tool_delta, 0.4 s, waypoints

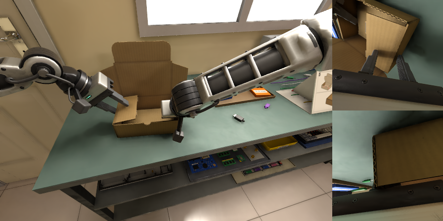R 34 331 357, -6 80 60, -99 0 -11, 9. L -158 278 338, 47 81 34, -84 53 -9, 44. Base. Head 6 41. Camera 1134, 0 66 75, 100 0 0

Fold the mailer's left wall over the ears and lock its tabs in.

R501501501499498500491 L509510525466483512497 B500500500 E499500
